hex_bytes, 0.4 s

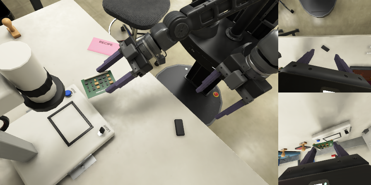R -60 479 284, -75 55 -37, 44 0 -90, 69. L 252 446 205, -25 96 -13, 47 0 -88, 82. Camera 602, 8 89 45, 100 -9 0

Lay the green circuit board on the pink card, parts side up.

8E544E6CDB1A7FBA0072379186693D8DE581A05412
